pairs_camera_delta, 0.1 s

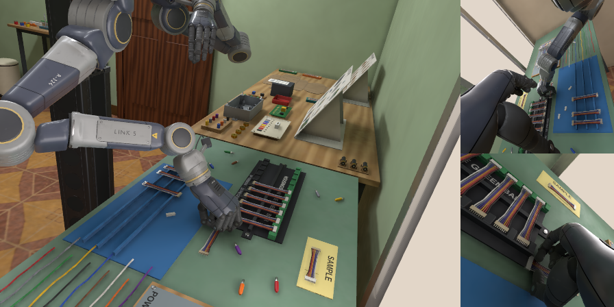R -27 178 757, -11 89 43, 93 25 -28, 3, tips 12 33 108, 19 58 108, 6 44 62, -10 42 56, -22 41 51. L -102 -268 909, -10 98 19, -9 -20 98, 96, tips 15 12 123, 21 -106 124, 4 -106 125, -13 -107 122, -28 -104 102. Base. Camera 490, 12 -89 -44

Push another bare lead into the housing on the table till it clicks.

R: position x=-2 y=+2 z=+0 rotation rx=+0.3 ry=-0.4 rz=-0.3 grip=-3 thumb thumb_x=+8 thumb_y=+21 thumb_z=-13 index index_x=+4 index_y=-19 index_z=-14 middle middle_x=+0 middle_y=+1 middle_z=+0 ring ring_x=+0 ring_y=+0 ring_z=+0 little little_x=+1 little_y=-1 little_z=+0 | L: position x=+0 y=+0 z=+0 | base forward=+0 left=+0 turn_left=+0.0
